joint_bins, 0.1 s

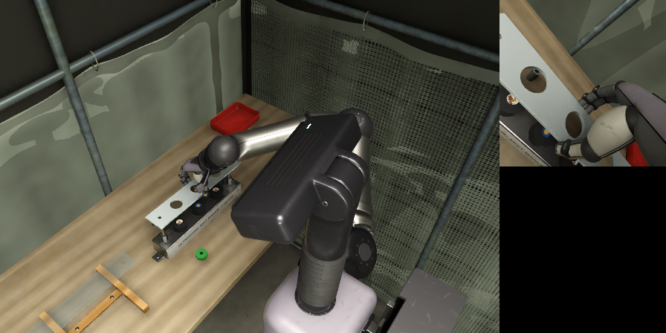R joints 138 58 52 119 -100 -62 63, 495 -160 134, 0 0 -100, 100 -1 0, 50, tips 12 8 105, 19 70 105, 4 70 105, -8 35 47. Torso joints 711. Base. Camera -95 355 977, 44 -55 -71, -79 -62 -1

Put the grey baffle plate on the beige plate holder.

128 128 128 128 128 128 128 111 128 128 128 128 128 128 128 128 128 128 128 128 128 128 128 128
